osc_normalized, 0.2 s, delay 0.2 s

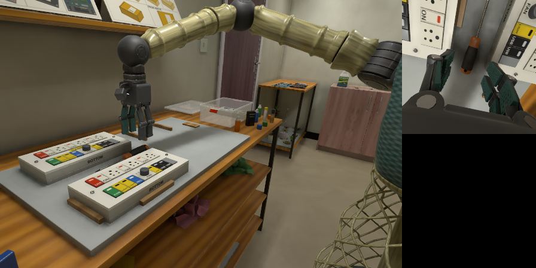R 842 -339 887, 0 0 -100, 65 -76 0, 63. Base. Camera 841 389 1138, -26 -91 -34, -97 25 5

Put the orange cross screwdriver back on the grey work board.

[-0.066, 0.073, 0.131, 0.000, 0.000, 0.000, -0.60, 0.000, 0.000, 0.000]
